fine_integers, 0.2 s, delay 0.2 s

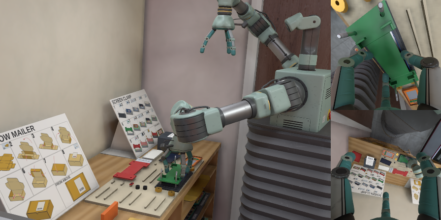R 382 2 512, 0 0 -100, 0 100 0, 142, tips 0 -82 147, 71 41 147, -71 41 147. L 390 292 47, 0 1 -100, 97 24 0, 69, tips 0 46 147, 35 -20 146, -36 -21 146. Base. Camera -282 1517 577, 51 -84 -20, -85 -53 6
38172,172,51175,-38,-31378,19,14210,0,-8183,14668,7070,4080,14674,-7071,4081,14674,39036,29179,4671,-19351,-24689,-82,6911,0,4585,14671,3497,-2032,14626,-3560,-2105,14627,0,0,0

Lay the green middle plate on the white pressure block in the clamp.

38146,161,51182,-38,-31369,18,14210,0,-8180,14669,7068,4079,14675,-7068,4079,14675,39005,29222,4832,-19361,-24702,-110,7710,0,5070,14686,3894,-2233,14640,-3942,-2348,14628,12,8,-1
